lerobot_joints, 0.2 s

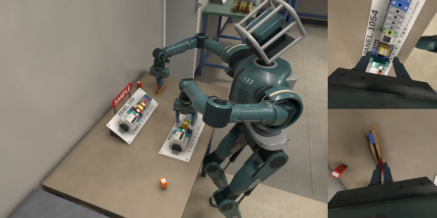R joints 89 70 -93 96 -91 87 -34, 451 -400 59, -1 -1 -100, -87 49 0, 8. L joints 106 18 -105 108 -78 77 -27, 377 14 99, 0 1 -100, -91 41 0, 62. Torso joints 398. Base. Camera 613 958 915, -11 -79 -61, -99 13 1
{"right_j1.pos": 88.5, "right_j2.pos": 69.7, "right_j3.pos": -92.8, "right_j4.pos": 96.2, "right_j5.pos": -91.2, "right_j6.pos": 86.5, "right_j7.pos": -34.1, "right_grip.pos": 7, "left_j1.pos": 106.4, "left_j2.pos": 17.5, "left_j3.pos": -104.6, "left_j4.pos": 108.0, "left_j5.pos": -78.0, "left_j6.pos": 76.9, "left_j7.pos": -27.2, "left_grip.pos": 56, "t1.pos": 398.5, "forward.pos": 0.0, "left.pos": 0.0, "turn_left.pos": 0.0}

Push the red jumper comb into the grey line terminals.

{"right_j1.pos": 90.5, "right_j2.pos": 68.4, "right_j3.pos": -90.8, "right_j4.pos": 104.7, "right_j5.pos": -90.1, "right_j6.pos": 90.4, "right_j7.pos": -24.4, "right_grip.pos": 0, "left_j1.pos": 109.2, "left_j2.pos": 25.4, "left_j3.pos": -105.4, "left_j4.pos": 108.1, "left_j5.pos": -75.7, "left_j6.pos": 78.7, "left_j7.pos": -15.2, "left_grip.pos": 56, "t1.pos": 398.4, "forward.pos": -0.1, "left.pos": 0.0, "turn_left.pos": 0.0}
